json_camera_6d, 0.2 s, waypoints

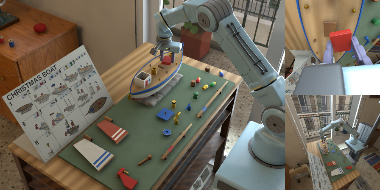R 94 -166 1569, 1 77 64, 95 20 -25, 39. Base. Camera 1054, 0 -76 -65
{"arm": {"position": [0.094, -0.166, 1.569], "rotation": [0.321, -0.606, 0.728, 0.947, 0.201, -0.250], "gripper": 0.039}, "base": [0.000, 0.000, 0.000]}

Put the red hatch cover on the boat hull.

{"arm": {"position": [0.083, -0.175, 1.588], "rotation": [0.488, -0.558, 0.671, 0.873, 0.314, -0.375], "gripper": 0.028}, "base": [0.000, 0.000, 0.000]}
